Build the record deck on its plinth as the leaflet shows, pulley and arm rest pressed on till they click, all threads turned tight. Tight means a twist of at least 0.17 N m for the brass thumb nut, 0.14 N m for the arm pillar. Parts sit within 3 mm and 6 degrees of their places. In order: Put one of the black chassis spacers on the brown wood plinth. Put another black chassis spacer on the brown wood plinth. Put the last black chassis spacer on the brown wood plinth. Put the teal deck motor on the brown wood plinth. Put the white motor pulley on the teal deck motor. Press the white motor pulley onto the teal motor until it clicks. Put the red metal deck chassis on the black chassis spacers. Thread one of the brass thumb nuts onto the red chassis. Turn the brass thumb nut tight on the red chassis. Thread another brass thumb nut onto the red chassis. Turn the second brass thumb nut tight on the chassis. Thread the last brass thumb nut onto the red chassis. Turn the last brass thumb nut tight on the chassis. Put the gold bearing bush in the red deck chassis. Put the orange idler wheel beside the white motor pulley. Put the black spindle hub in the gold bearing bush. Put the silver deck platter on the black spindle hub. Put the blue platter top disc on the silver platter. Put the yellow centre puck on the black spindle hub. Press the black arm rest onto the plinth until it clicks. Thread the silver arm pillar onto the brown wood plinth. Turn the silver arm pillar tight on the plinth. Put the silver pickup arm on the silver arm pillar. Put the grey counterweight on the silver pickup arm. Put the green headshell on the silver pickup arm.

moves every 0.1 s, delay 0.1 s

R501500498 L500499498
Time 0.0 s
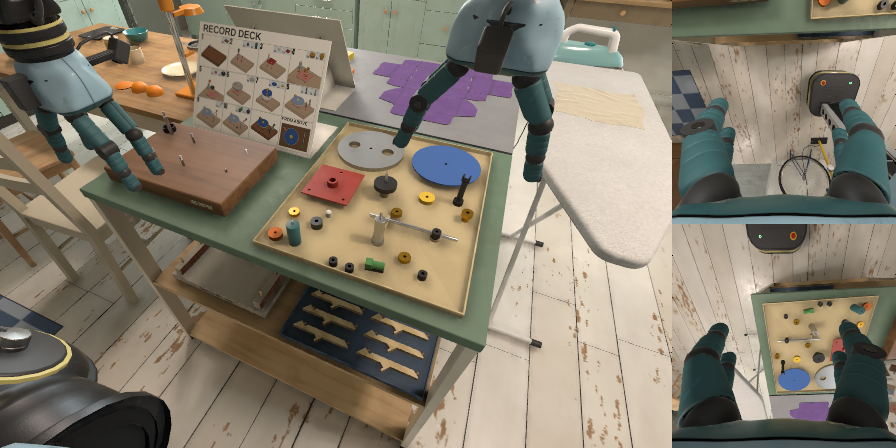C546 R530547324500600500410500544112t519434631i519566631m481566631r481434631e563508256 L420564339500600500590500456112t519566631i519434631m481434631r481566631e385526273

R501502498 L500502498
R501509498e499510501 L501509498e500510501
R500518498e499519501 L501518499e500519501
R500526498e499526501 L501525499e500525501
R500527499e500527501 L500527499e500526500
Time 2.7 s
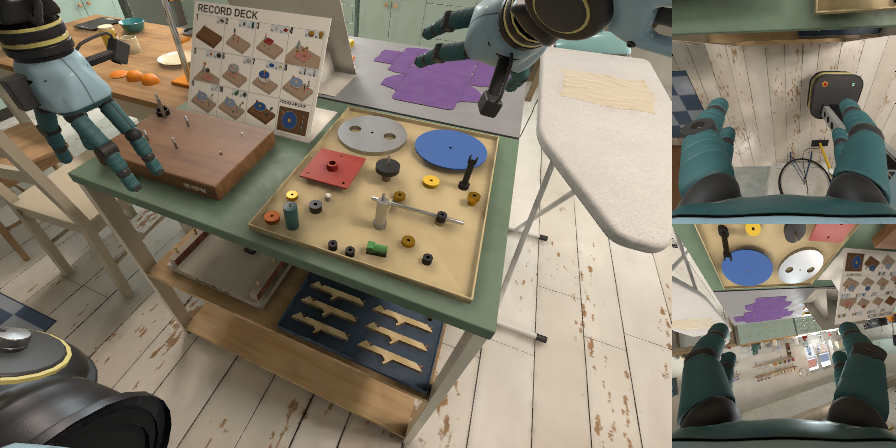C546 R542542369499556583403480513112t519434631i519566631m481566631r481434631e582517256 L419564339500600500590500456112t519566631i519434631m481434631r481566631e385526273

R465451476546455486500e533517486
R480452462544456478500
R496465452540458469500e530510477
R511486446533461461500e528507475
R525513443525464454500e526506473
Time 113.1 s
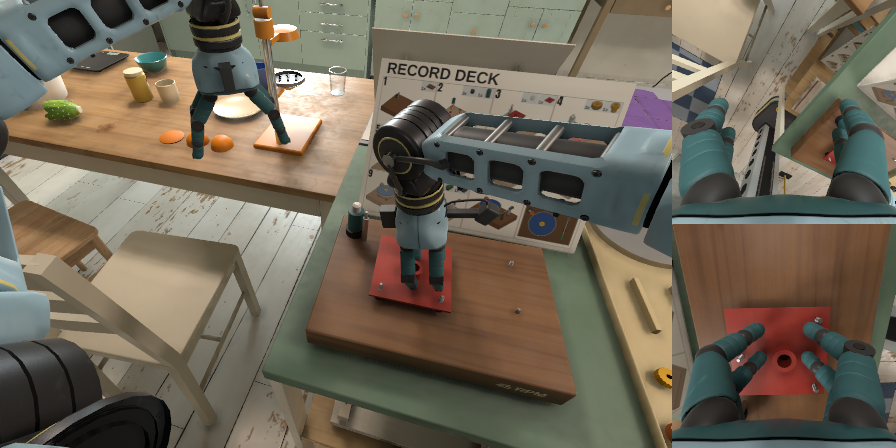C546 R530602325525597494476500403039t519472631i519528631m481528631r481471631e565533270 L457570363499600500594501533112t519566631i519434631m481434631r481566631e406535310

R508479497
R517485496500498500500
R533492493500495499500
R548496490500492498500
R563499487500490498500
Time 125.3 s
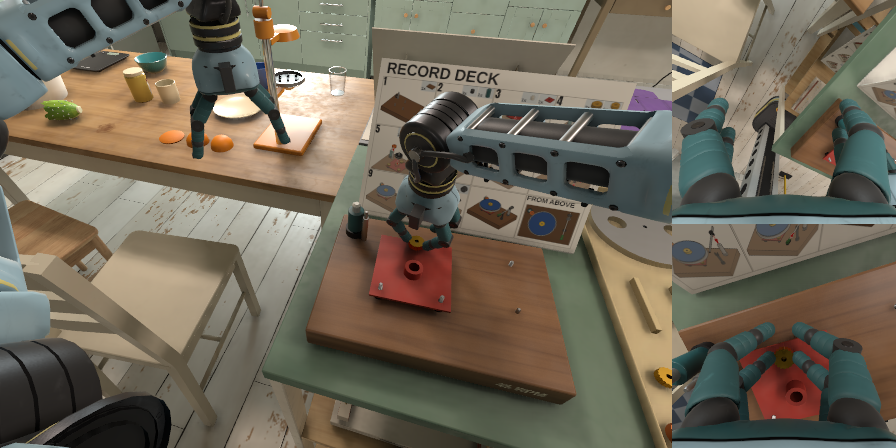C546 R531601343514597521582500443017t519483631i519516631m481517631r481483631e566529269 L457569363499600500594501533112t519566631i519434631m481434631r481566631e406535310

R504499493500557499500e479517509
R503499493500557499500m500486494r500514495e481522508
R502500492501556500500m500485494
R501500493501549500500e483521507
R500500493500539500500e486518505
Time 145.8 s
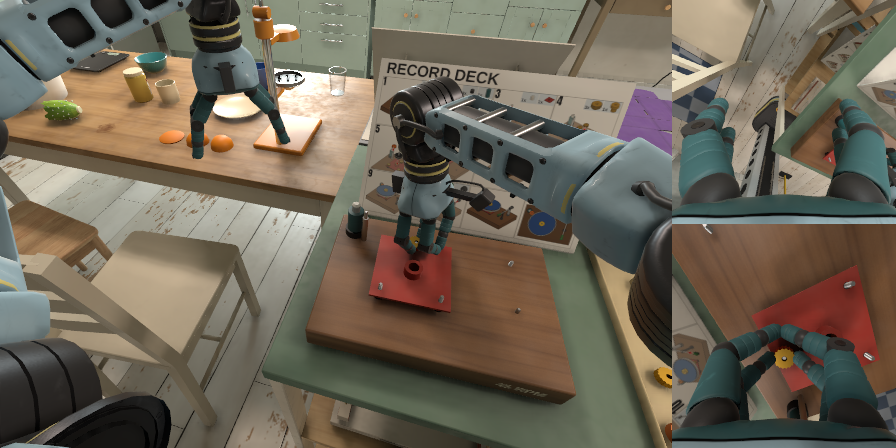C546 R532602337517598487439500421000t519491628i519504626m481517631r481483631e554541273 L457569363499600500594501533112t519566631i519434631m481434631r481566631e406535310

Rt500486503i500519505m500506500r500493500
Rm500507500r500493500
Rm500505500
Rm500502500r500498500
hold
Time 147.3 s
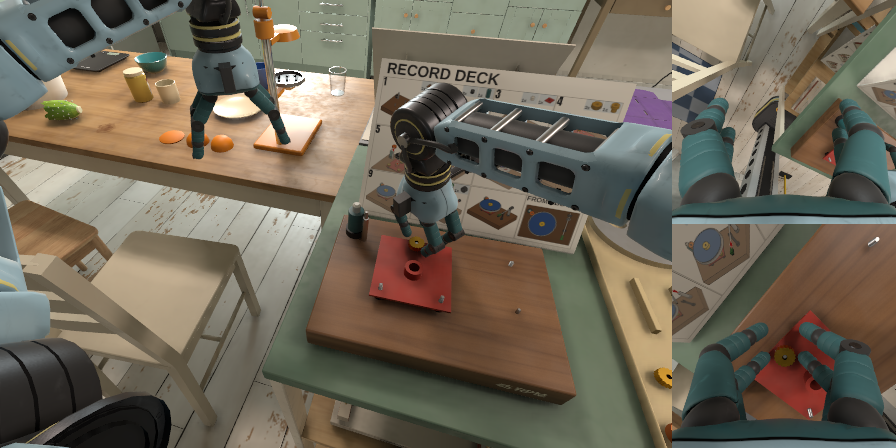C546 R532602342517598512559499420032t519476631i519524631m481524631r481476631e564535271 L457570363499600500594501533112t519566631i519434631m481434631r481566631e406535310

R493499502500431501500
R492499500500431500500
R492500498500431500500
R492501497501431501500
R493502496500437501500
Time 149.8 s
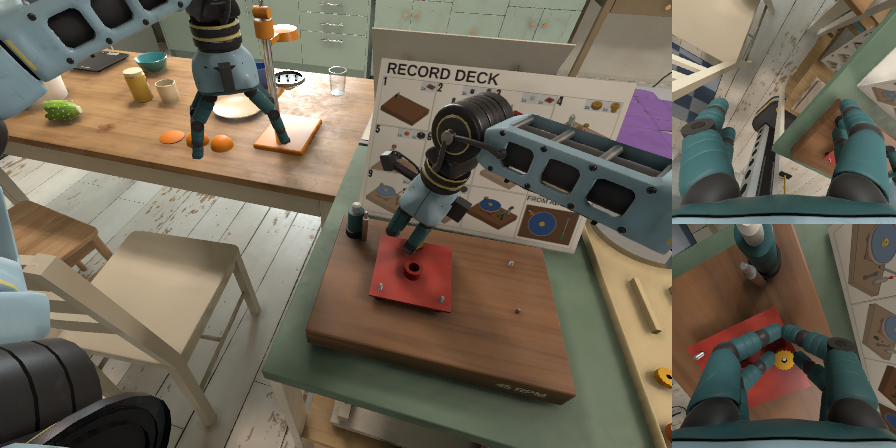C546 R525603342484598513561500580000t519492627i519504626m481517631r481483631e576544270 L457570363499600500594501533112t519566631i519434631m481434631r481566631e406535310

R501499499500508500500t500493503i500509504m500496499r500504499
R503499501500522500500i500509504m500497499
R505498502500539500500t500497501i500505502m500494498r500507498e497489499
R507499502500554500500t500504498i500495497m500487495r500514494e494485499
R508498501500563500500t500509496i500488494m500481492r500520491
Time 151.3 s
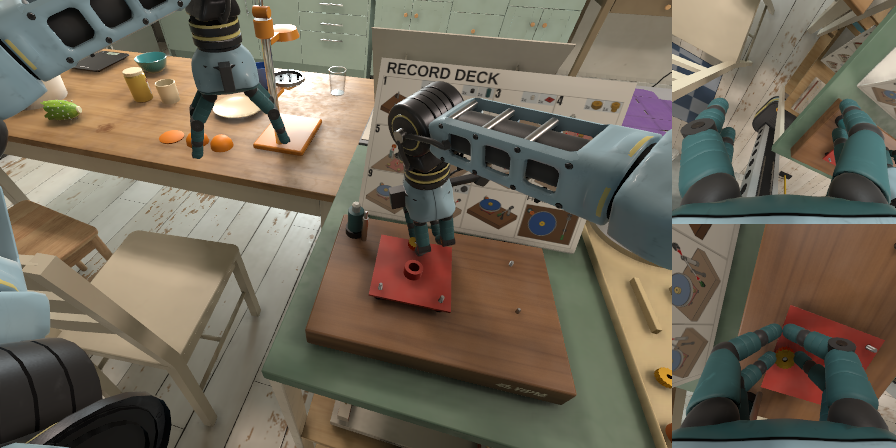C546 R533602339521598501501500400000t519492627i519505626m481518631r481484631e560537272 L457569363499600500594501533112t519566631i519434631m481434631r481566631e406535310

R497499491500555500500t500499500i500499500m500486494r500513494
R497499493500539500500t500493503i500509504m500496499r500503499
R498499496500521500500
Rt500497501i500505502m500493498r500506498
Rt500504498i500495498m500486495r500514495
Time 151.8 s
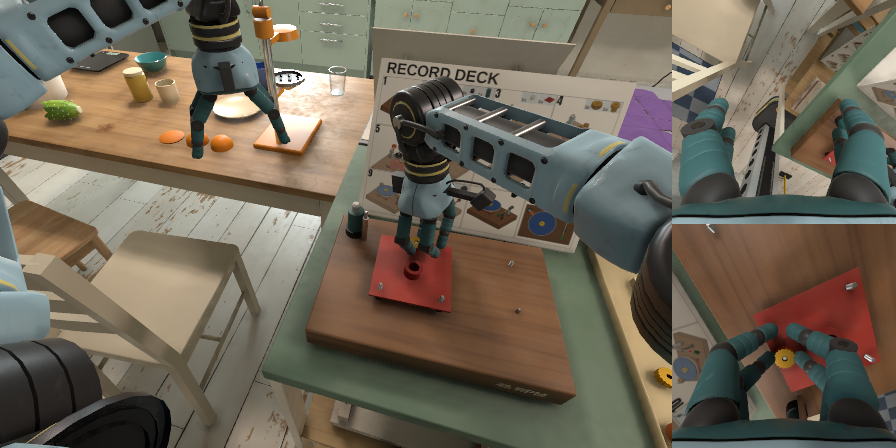C546 R532602337517598488440501420009t519486630i519511629m481519631r481483631e554541273 L457569363499600500594501533112t519566631i519434631m481434631r481566631e406535310

Rt500509496i500488494m500480492r500519492
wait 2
Rt500501500i500497499m500483493r500516493
Rt500494502i500506502m500492497r500507497
Rt500487503i500516504m500502499r500496499
Rt500486503i500519504m500506500r500493500
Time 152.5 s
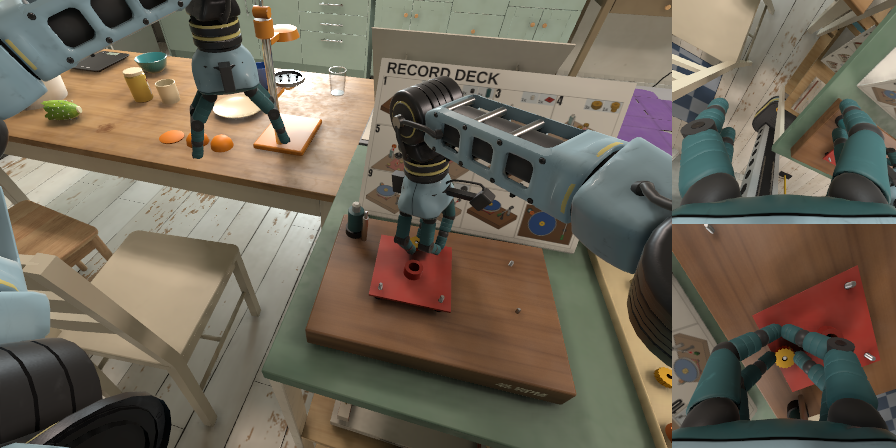C546 R532602337517598488439501421000t519490628i519505626m481518631r481484631e554541273 L457569363499600500594501533112t519566631i519434631m481434631r481566631e406535310

Ri500515503m500506500r500492500
Ri500508502r500495501
Rm500502500
hold
R501499498500492501500
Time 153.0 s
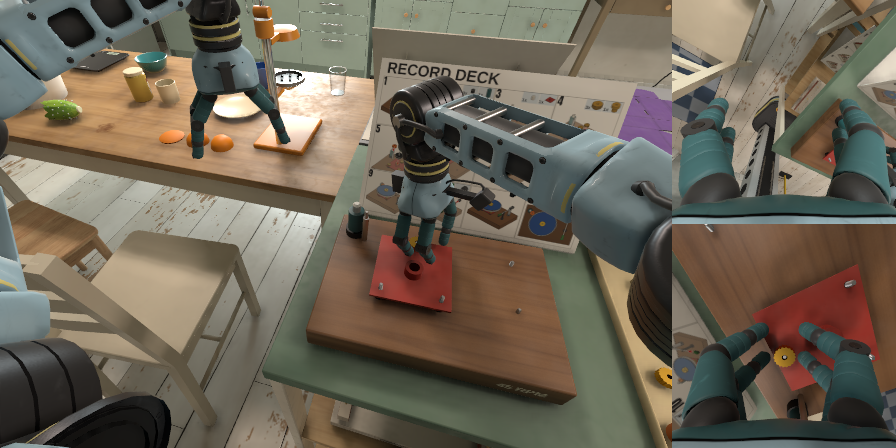C546 R532602337517598488439501420031t519477631i519523631m481524631r481476631e554541273 L457569363499600500594501533112t519566631i519434631m481434631r481566631e406535310

R502499500500478501500
R503498503500461500500r500501500e504492498
R503497505500446500500
R502497506500437500500
R500498506500433500500
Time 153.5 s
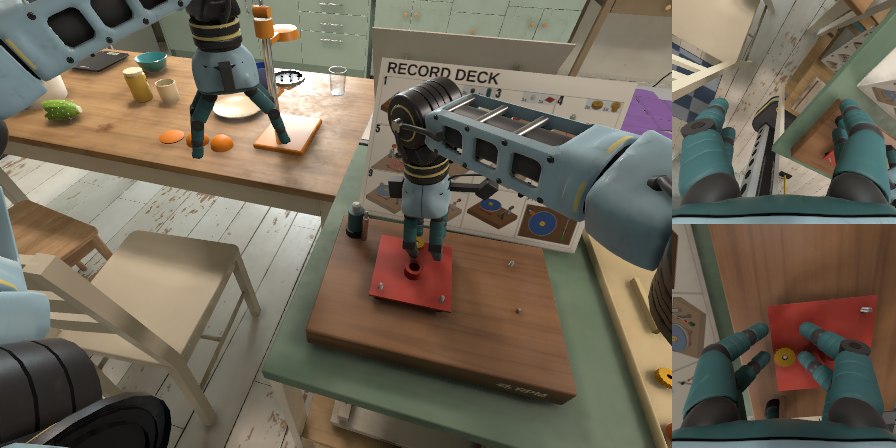C546 R533602338520598495477500403031t519477631i519524631m481524631r481476631e556538273 L457569363499600500594501533112t519566631i519434631m481434631r481566631e406535310

R498498507500431500500
R497499506500431500500
R495499505500431500500
R494500504500432501500
R492499502500432501500
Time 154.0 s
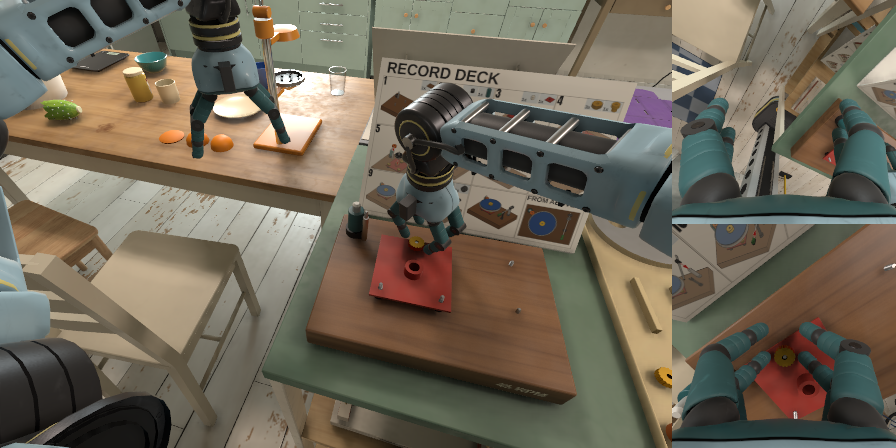C546 R531601342514598515575499434031t519477631i519524631m481524631r481476631e566535271 L457569363499600500594501533112t519566631i519434631m481434631r481566631e406535310

R492499500500431501500
R492500498501431501500
R492501497501431500500
R493502496500436500500
R495502495500446500500
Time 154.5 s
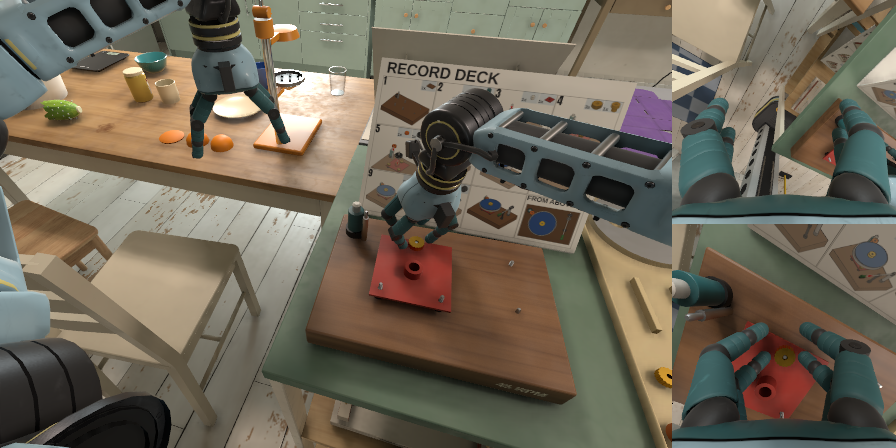C546 R527601343493598519593500536031t519477631i519524631m481524631r481476631e575540269 L457569363499600500594501533112t519566631i519434631m481434631r481566631e406535310

R497502496500462501500
R499500497500479501500
R500500497
hold
hold
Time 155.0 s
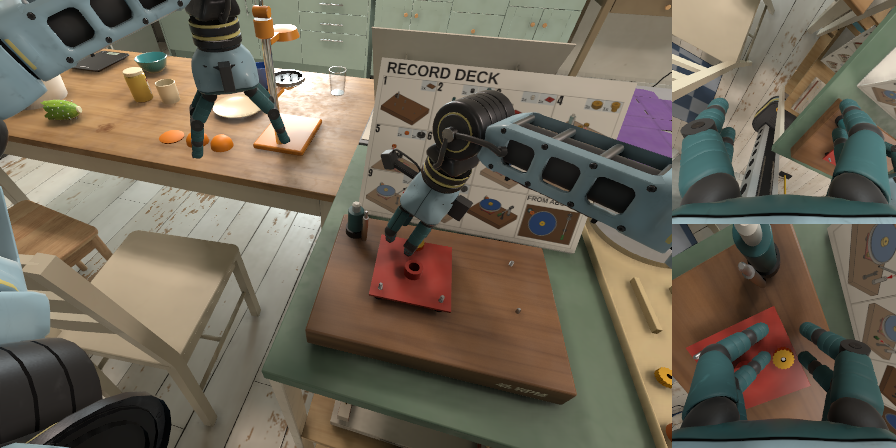C546 R525602342483598512560500580031t519477631i519524631m481524631r481476631e575544270 L457569363499600500594501533112t519566631i519434631m481434631r481566631e406535310

hold
Rt500504500i500495500m500490500r500505500
hold
Rt500505500i500495500m500495500r500505500
Rt500505500i500495500m500501500r500505500
Rt500504500i500495500m500501500r500502500
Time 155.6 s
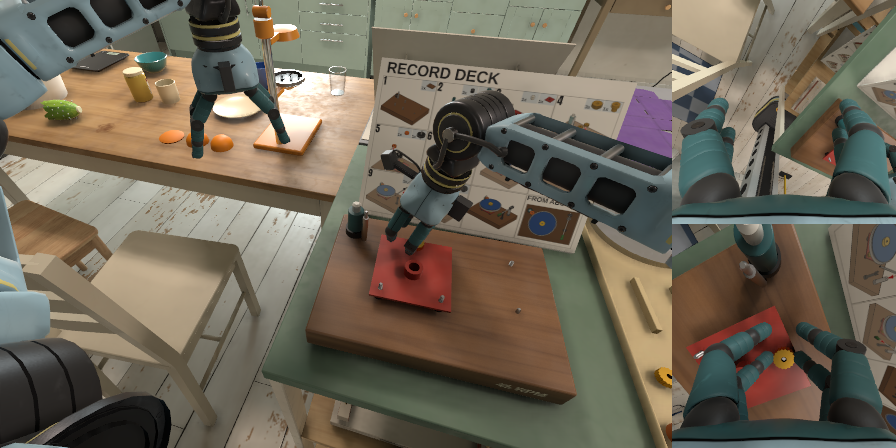C546 R525602342483598512560500580023t519480631i519520631m481518631r481480631e575544270 L457569363499600500594501533112t519566631i519434631m481434631r481566631e406535310

Rt500501500i500497499m500496499r500504499
Rt500503499i500493497m500489497r500509497
Rt500507496i500487494m500482493r500516493
Rt500510496i500484493m500479492r500520492
Ri500488495m500480492r500519492
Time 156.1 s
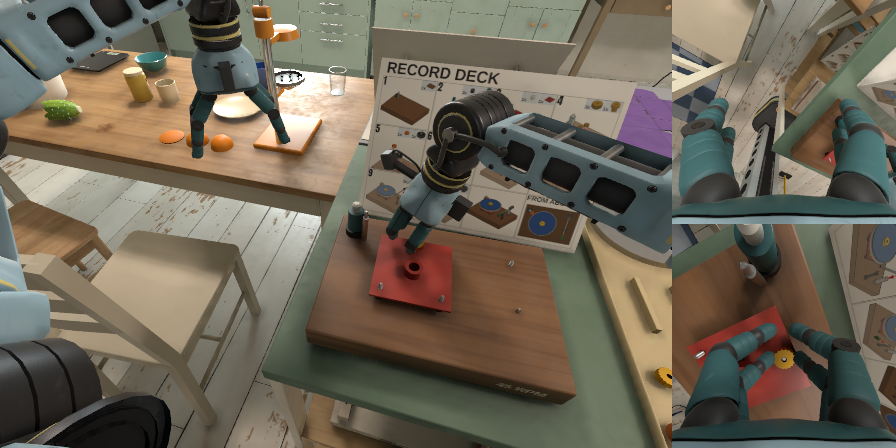C546 R525602342483598512560500580008t519487630i519511629m481517631r481482631e575544270 L457569363499600500594501533112t519566631i519434631m481434631r481566631e406535310

Rt500503499i500494498
Rt500499500i500500501m500484494r500515494
R501499499500508500500t500493502i500510503m500495498r500505498e498495500
R502499501500522500500i500510503r500504498
R504499502500539500500t500497502i500506502m500492498r500507498
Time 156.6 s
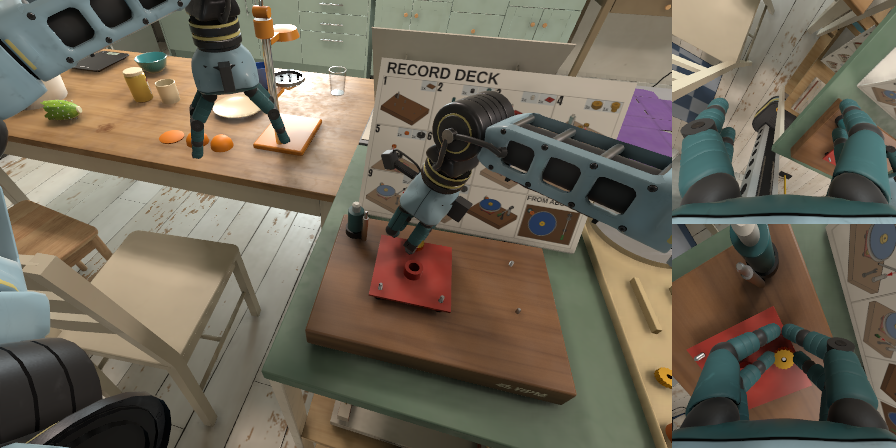C546 R525602342484598513565500576004t519487629i519508628m481517631r481482631e575544270 L457569363499600500594501533112t519566631i519434631m481434631r481566631e406535310

R506499502501554500500t500504499i500495498m500485495r500514495
R508498501501564500500t500509497i500487495m500480492r500520492
R509498500500568500500
R509499498500569500500t500504498i500493497r500519492
R508498496500569499500t500499500i500501500m500485494r500514495
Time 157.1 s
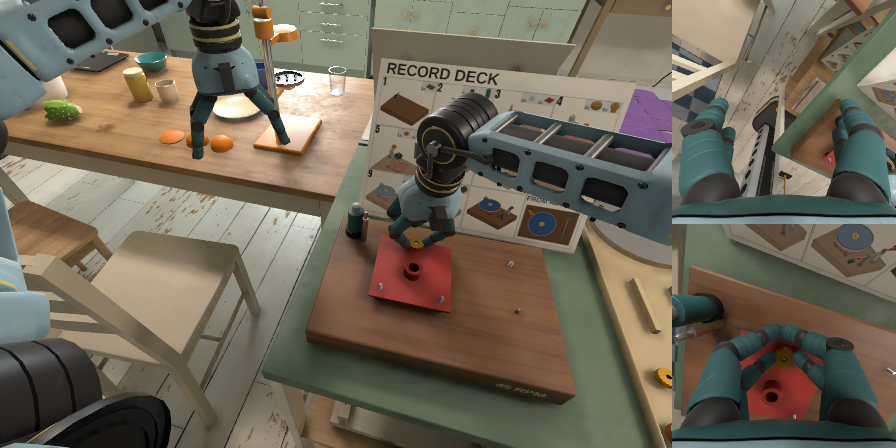C546 R529603343500598521600501497000t519491628i519504626m481517631r481483631e573539269 L457570363499600500594501533112t519566631i519434631m481434631r481566631e406535310

R508498494500569499500t500493503i500510504m500495499r500504499
R507499493500569500500
R505499492500564500500t500496501i500506502m500492497r500506498
R503499492500555499500t500504498i500495498m500485494r500513495e477502504
R502499494500539499500t500508497i500489495m500480492r500517493
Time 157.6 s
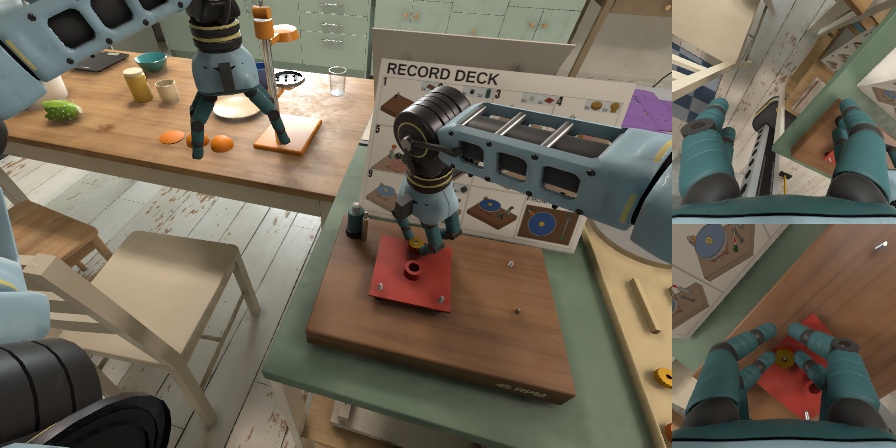C546 R532603342517598511554500416011t519485630i519512629m481518632r481483631e564537271 L457570363499600500594501533112t519566631i519434631m481434631r481566631e406535310

R501499496500521500500t500508497i500489495m500480491r500519492
R500499497500508500500m500479491
Rt500499500i500499500m500484494r500514495
Rt500493503i500510504m500494499r500504499
Rr500503499
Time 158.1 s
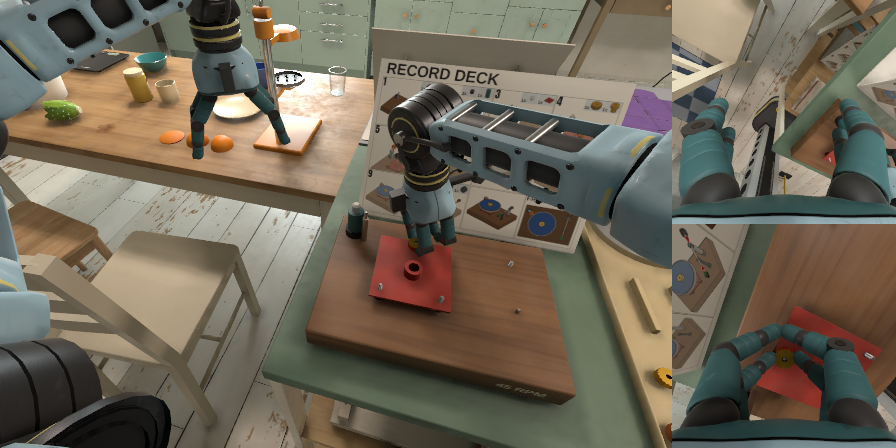C546 R533603340521598504522500402000t519491628i519504626m481517631r481483631e560537272 L457570363499600500594501533112t519566631i519434631m481434631r481566631e406535310

Rt500494502i500509503m500495499r500503499
Rt500494501i500508502m500499499r500499500
Rt500493500i500510501m500504499r500495499
Rt500493500i500510501m500505499r500494500
Rm500505500
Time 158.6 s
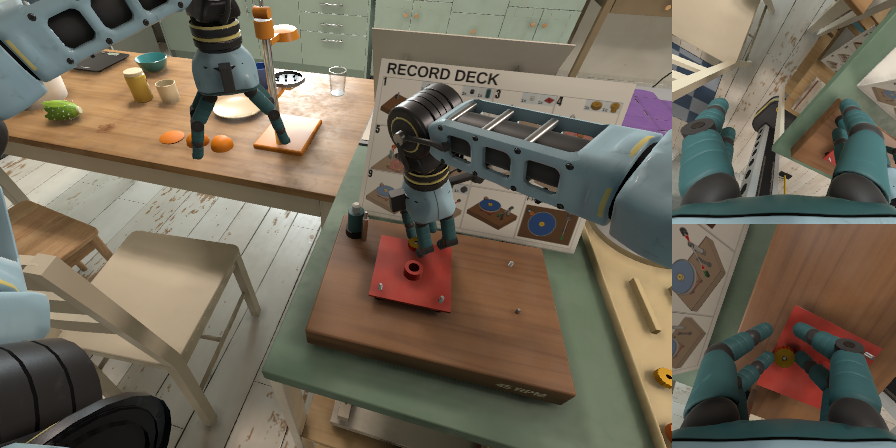C546 R533603340521598504522500402023t519479631i519519631m481520631r481480631e560537272 L457570363499600500594501533112t519566631i519434631m481434631r481566631e406535310

Rm500503500
R501499500500492500500
R500498501500478500500
R498497503500461500500
R496497504500446500500
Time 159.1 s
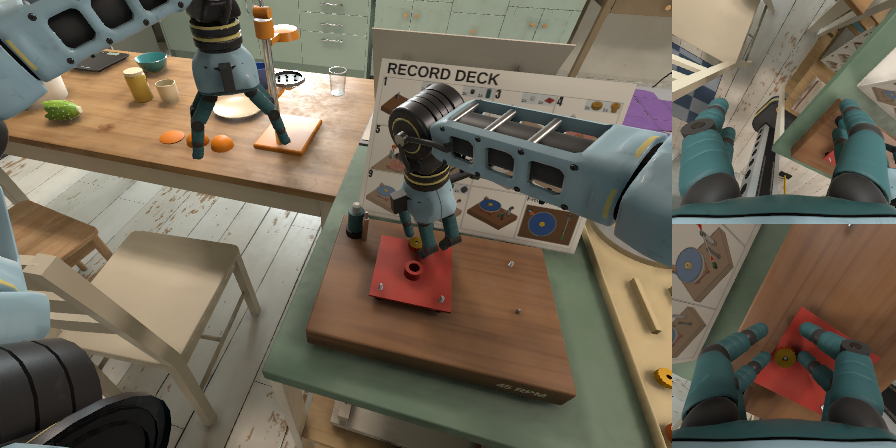C546 R533602341520598506532500405032t519476631i519524631m481524631r481476631e561537272 L457570363499600500594501533112t519566631i519434631m481434631r481566631e406535310

R495497504500437500500
R494498504500433501500
R493499502500431501500
R492500500500431501500
R492500499501431501500
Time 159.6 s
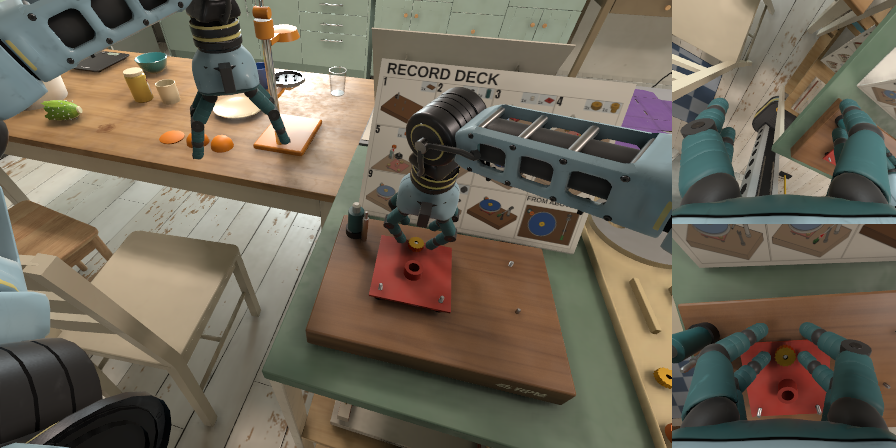C546 R529602343504598520599500483032t519476631i519524631m481524631r481476631e570537270 L457570363499600500594501533112t519566631i519434631m481434631r481566631e406535310

R492499497501431501500
R493499495500431500500
R494500493500432500500
R495501492500431500500
R497501491500431500500
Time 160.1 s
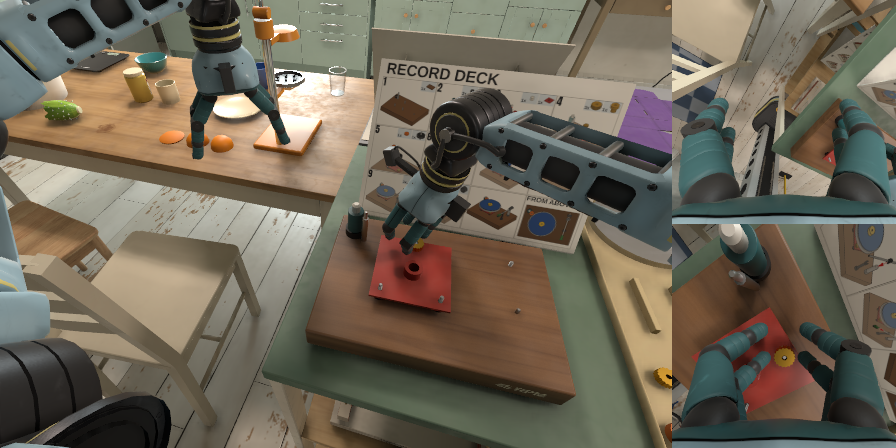C546 R525602342484598513561500579032t519476631i519524631m481524631r481476631e575543270 L457570363499600500594501533112t519566631i519434631m481434631r481566631e406535310

R498501491500436500500
R499502491500446501500
R499502493500461501500
R501501495500479500500
hold
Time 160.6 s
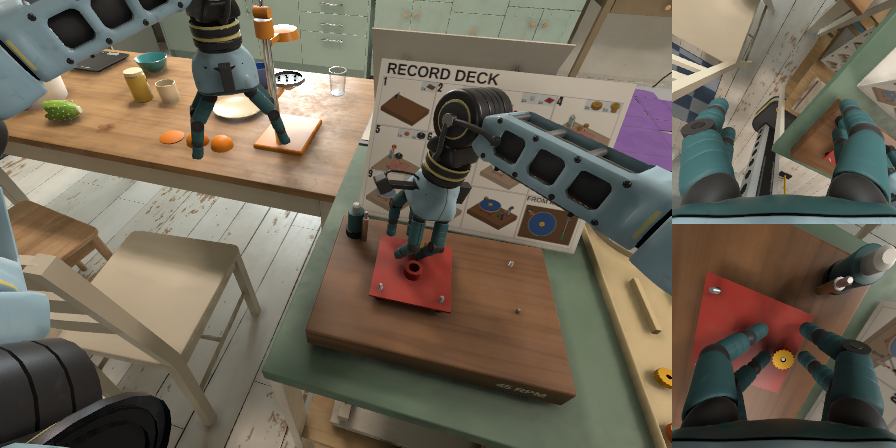C546 R524603338479598496481500598032t519476631i519524631m481524631r481476631e571548272 L457570363499600500594501533112t519566631i519434631m481434631r481566631e406535310

hold
hold
Rt500505500i500496500m500495500r500505500
Rt500509500
Rt500504500i500496500m500495500r500505500
Rt500504500i500496500m500495500r500505500
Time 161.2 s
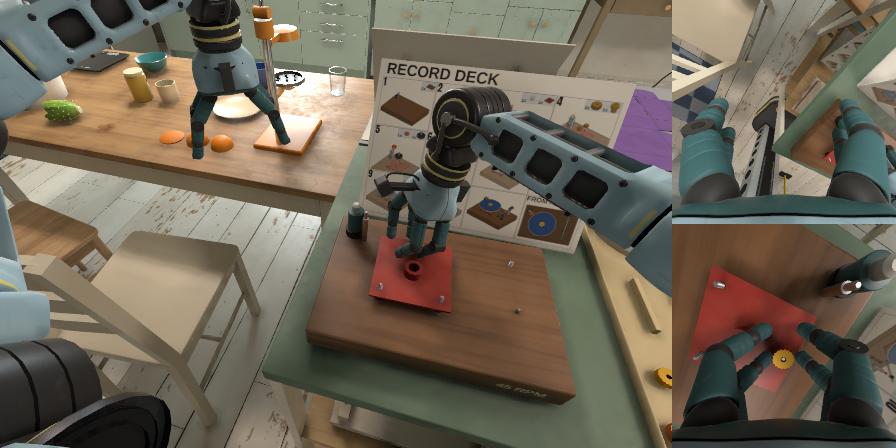C546 R524603338480598495478500597023t519482631i519521631m481520631r481480631e570549272 L457570363499600500594501533112t519566631i519434631m481434631r481566631e406535310

Rt500503500i500496500m500495500r500501500
Ri500496500
Rt500501500i500498500m500497499r500504499
Rt500505498i500491497m500489496r500513496
R500499498500502500500t500509496i500485493m500482492r500520492
R500499500500514500500t500510495i500484492m500480491r500521491
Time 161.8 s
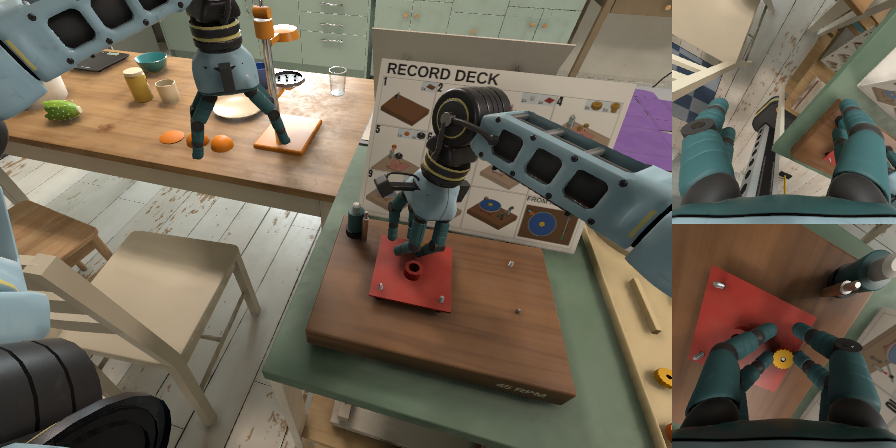C546 R524603338480598495478500598013t519486630i519515630m481517631r481481631e570549272 L457570363499600500594501533112t519566631i519434631m481434631r481566631e406535310

R500499502500528500500t500505498i500491496m500482492r500519492e505494498
R501499504500545500500t500501499i500498499m500484493r500517493
R502499505501556500500t500495502i500506503m500493497r500508497
R504498506501563500500t500493503i500509504m500496499r500505499
R505499505501565501500t500496502i500506503m500493498r500508498
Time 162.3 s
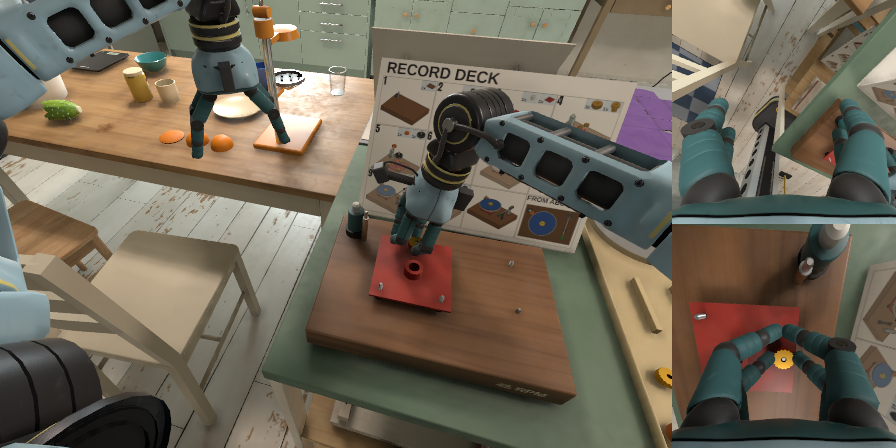C546 R524602340481598505527500596000t519491628i519506626m481517631r481482631e574545271 L457569363499600500594501533112t519566631i519434631m481434631r481566631e406535310

R506499504500566501500t500503499i500497499m500486495r500514495
R507499503500565500500t500508497i500489495m500481492r500520492
R508499502500565500500t500507497r500519492
R509499500501566500500t500503499i500495498m500482493r500517493
R509499498501566500500t500493503i500509504m500497500r500502500e483488503
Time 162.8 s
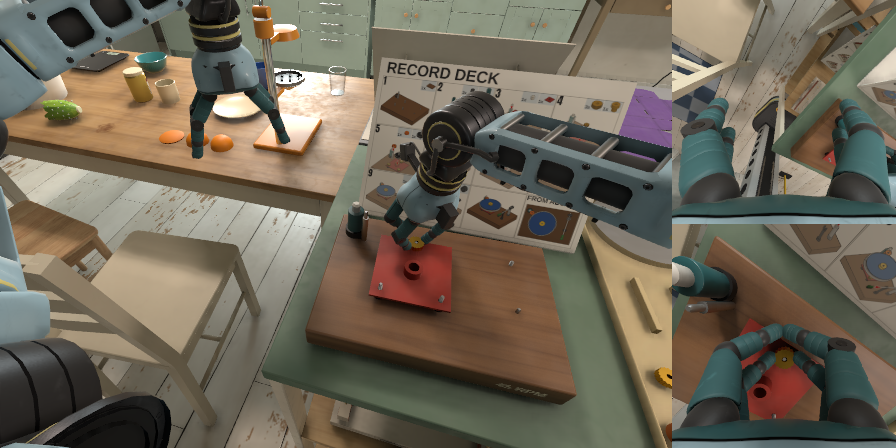C546 R527602343495598520596500527000t519492628i519505626m481517631r481483631e574540269 L457569363499600500594501533112t519566631i519434631m481434631r481566631e406535310

R508499496501564500500r500503500e480489504
R507499495500557500500i500508504m500495500r500504500
R505500495500546500500t500498501r500506499
R503500496500528500500m500493499r500506499
Rm500492498r500506499
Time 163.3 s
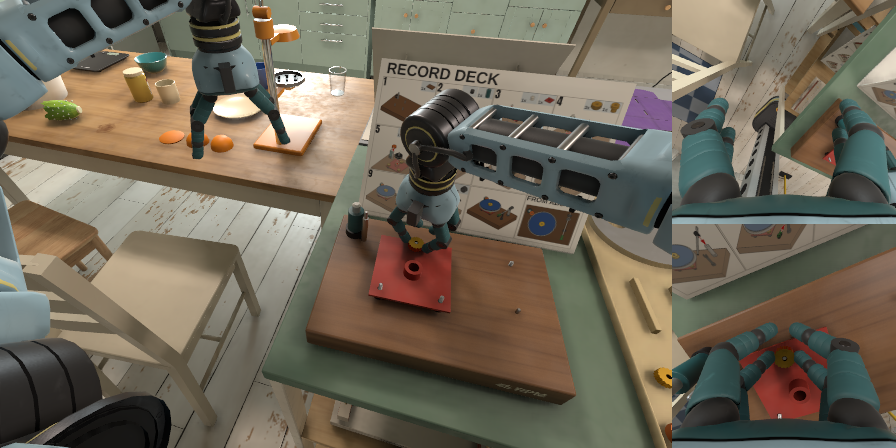C546 R531602343513598516579500439012t519486631i519514631m481518632r481483632e567536271 L457570363499600500594501533112t519566631i519434631m481434631r481566631e406535310

Rr500507498
Rm500491497
R500500498500500500500r500508498
R500500498500501500500m500490496r500508497
R501500498500508500500r500509497
R501500497500517500500m500489496
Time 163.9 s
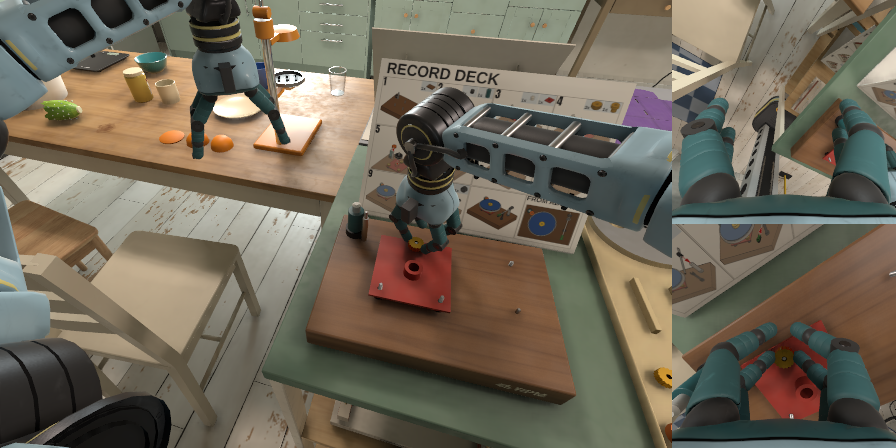C546 R532602342515598515571500430013t519486631i519514631m481518632r481483632e566536271 L457570363499600500594501533112t519566631i519434631m481434631r481566631e406535310

R502500495500526500500r500510497
R502500495500532500500m500488496
R502500495500531500500m500487495r500511496
R502500496500526500500m500486495
R502500497501516499500m500485495r500512496
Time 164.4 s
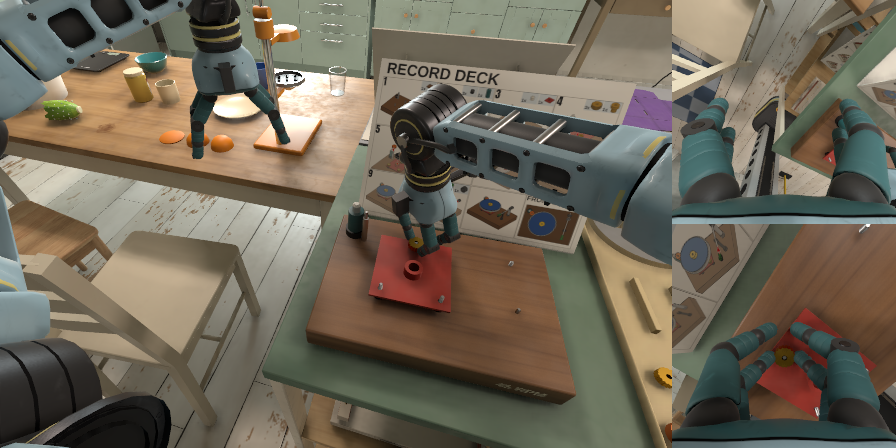C546 R532602341519598507537500407013t519486631i519514631m481518632r481483632e562536272 L457570363499600500594501533112t519566631i519434631m481434631r481566631e406535310

hold
Rm500484494r500513495
R502500499500500500500
Rm500483494
Rm500482494r500514495
R502499499500501500500m500482493
R503499498500508500500m500481493r500515494
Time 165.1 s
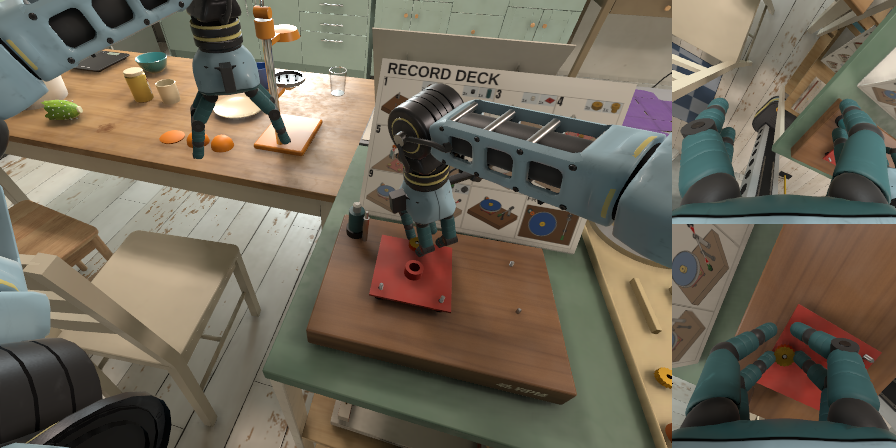C546 R533602340520598506527500404013t519486631i519514631m481518632r481483632e561537272 L458570363499600500594501533112t519566631i519434631m481434631r481566631e406535310

R503500497500516500500
R503500495501526500500m500481492r500516494
R501499494501531500500m500480492
R500499494500531500500m500480492r500517494
R499499495500526500500m500480492
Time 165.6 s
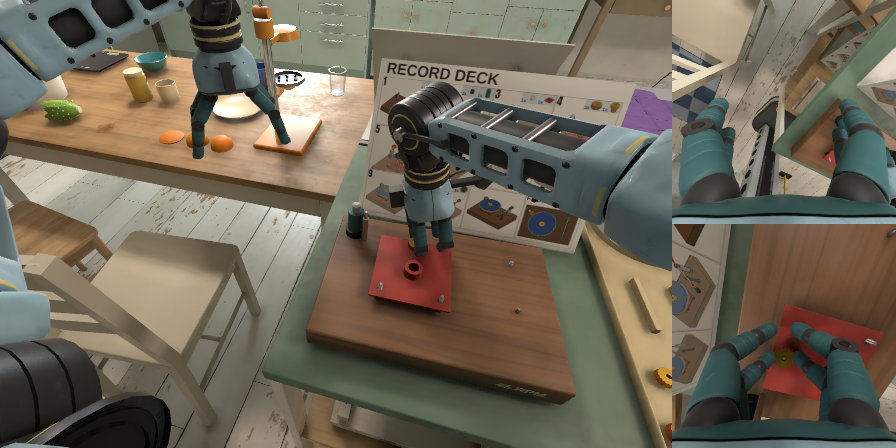C546 R533602339521598500499500400013t519486631i519514631m481517632r481483632e559538272 L457570363499600500594501533112t519566631i519434631m481434631r481566631e406535310

R500500497500516500500m500479491r500518493
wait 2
Rm500478491r500519493
Rr500519492
Rt500494500i500507500m500484492r500513493
Rt500491500i500510500m500488493r500509494
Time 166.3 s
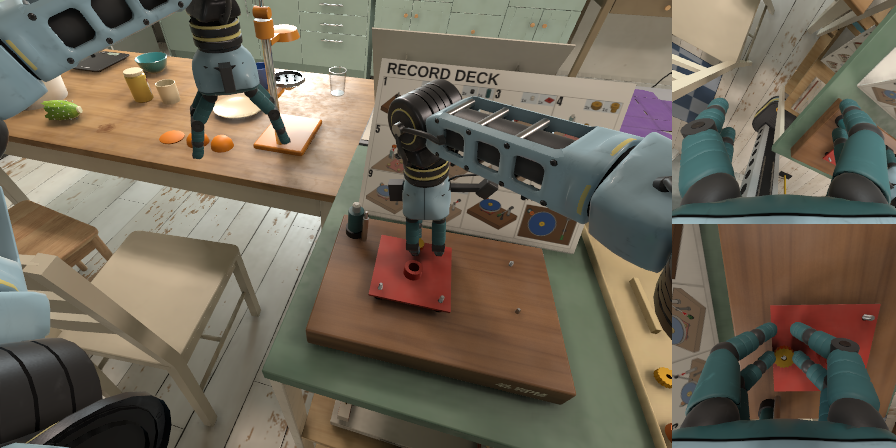C546 R533603338520598495476500403013t519486631i519514631m481517632r481483632e557539273 L457570363499600500594501533112t519566631i519434631m481434631r481566631e406535310

Rt500492500m500489493r500508495
Ri500505500m500490494r500507496
R500498498m500491495r500506497
Rm500492495r500504497
Rm500493496r500503498
Rm500494497r500503499
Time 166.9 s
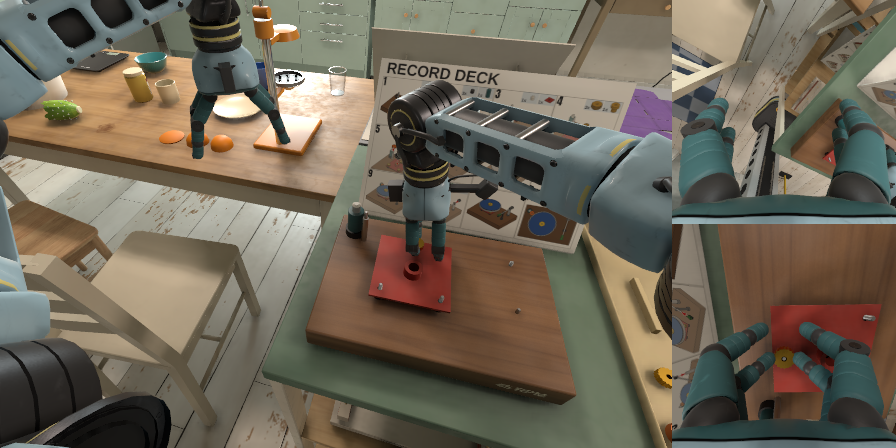C546 R533603338520598495476500403031t519476631i519524631m481518629r481482629e557539273 L457570363499600500594501533112t519566631i519434631m481434631r481566631e406535310

Rm500495498r500502499
Rm500496499r500501500
Rm500498500r500500501
Rm500499500r500499501
R501499499500498500500m500499500r500498501
R501499500500486500500m500500501r500497501
R501498502500471500500m500501501r500496501
R500497504500453500500m500502501
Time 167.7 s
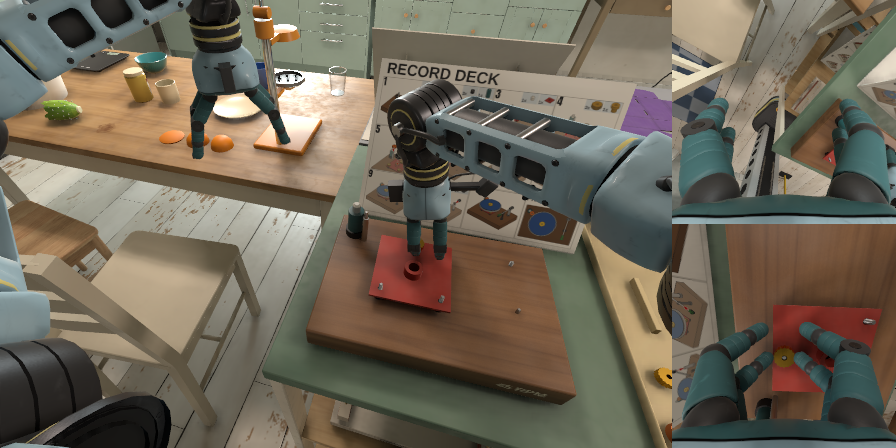C546 R533602339521598497486500401031t519476631i519524631m481519630r481479630e557539273 L457570363499600500594501533112t519566631i519434631m481434631r481566631e406535310

R500497506500440500500m500503501
R497498506500434500500m500503501
R496499506500432500500m500503501e519496495
R494499505501431500500
R493499503500431500500
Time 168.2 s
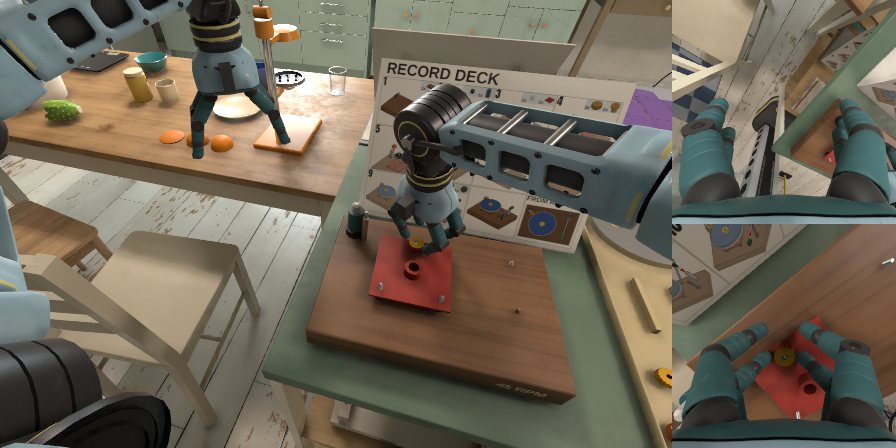C546 R532602342516598513565499424032t519476631i519524631m481522631r481477631e565536271 L457570363499600500594501533112t519566631i519434631m481434631r481566631e406535310

R492499501500431501500
R492499500500431501500
R492500498500431501500
R493500496500432500500
R493501494500432500500
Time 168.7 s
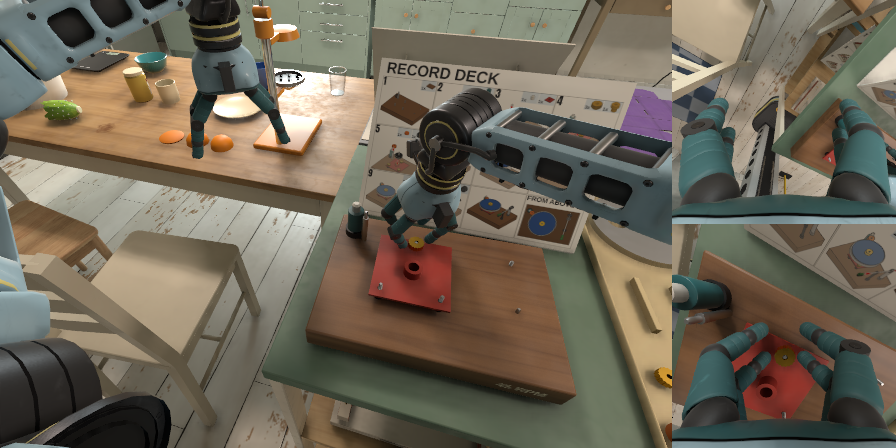C546 R527601343494598519594500533032t519476631i519524631m481523631r481477631e574539269 L457569363499600500594501533112t519566631i519434631m481434631r481566631e406535310

R494501493500433501500
R496502493500440501500
R497502493500452501500
R499501495500471500500
R500500497500487500500
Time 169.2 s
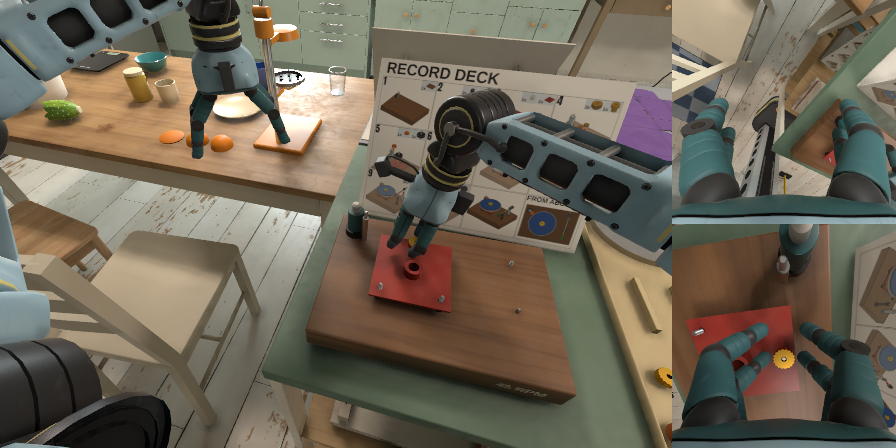C546 R524602340480598506531500595032t519476631i519524631m481523631r481477631e574546270 L457569363499600500594501533112t519566631i519434631m481434631r481566631e406535310

hold
hold
hold
Rt500505500i500495500m500494500r500505500
hold
Rt500505500i500495500m500494500
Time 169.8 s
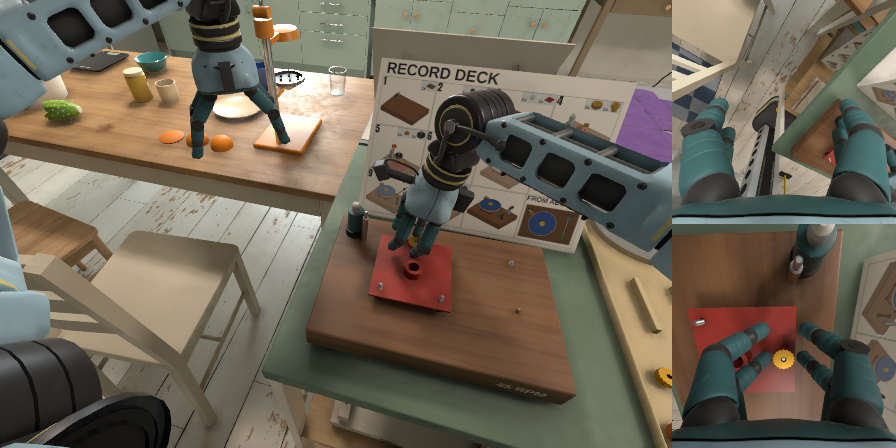C546 R524602340480598505525500597027t519479631i519522631m481521631r481479631e574546271 L457569363499600500594501533112t519566631i519434631m481434631r481566631e406535310

Rt500505500i500495500m500495500r500505500
Rt500501500i500499500m500498500r500501500
Rt500504498i500492497m500491496r500509497
Rt500510496i500483493m500481492r500518493
R500500498t500514494i500477489m500475488r500525489
